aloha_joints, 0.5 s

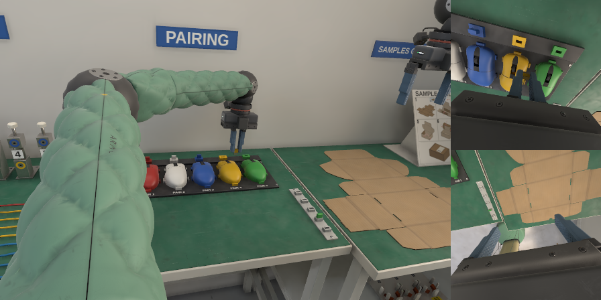R joints -16 126 25 111 124 -83 32, 644 -439 332, 0 0 -100, 0 -100 0, 110. L joints 97 8 -102 62 105 -91 50, 926 -75 78, -13 6 -99, -3 -100 -5, 14. Torso joints 529. Base. Camera 123 217 494, 85 -27 -45, -26 -96 8
[1.695, 0.146, -1.776, 1.074, 1.832, -1.584, 0.871, 0.13, -0.274, 2.202, 0.437, 1.935, 2.165, -1.441, 0.553, 1.00, 0.529, 0.000, 0.000, 0.000]

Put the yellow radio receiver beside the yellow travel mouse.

[1.656, 0.101, -1.794, 0.890, 1.818, -1.596, 0.735, 0.00, -0.272, 2.201, 0.436, 1.938, 2.164, -1.440, 0.554, 1.00, 0.530, 0.000, 0.000, 0.000]
